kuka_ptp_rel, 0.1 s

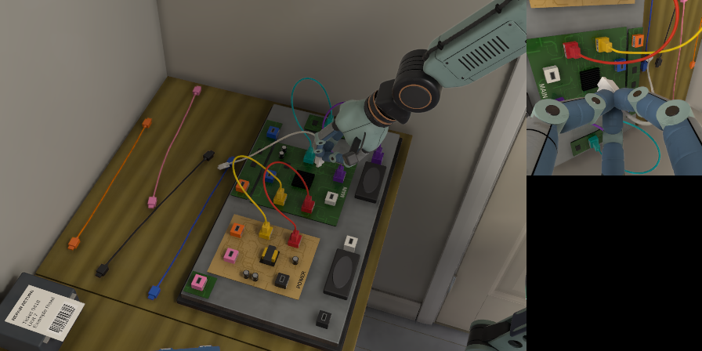R joints 1 13 124 -2 5 32, 514 -13 1034, 53 -2 -85, 72 -52 46, 0, tips 0 -7 146, 7 3 147, -8 3 146. Torso joints 306. Base. Camera 368 783 1907, 21 -61 -76, -95 -32 0

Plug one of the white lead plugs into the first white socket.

PTP_REL {A1 1.40, A2 1.59, A3 2.57, A4 -0.69, A5 -5.02, A6 -6.85}
